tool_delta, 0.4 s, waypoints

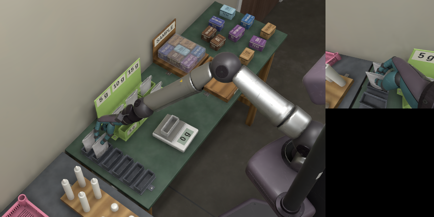R -238 1390 862, -36 80 -48, -81 0 59, 5, tips 15 37 124, 24 56 126, 6 57 125, -10 40 62, -21 39 56. Base. Camera 1497, 0 81 59, 100 0 0

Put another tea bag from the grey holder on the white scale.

R523468430499500500495t501508498i499496499m500496498r500500496l500500498 B500500500
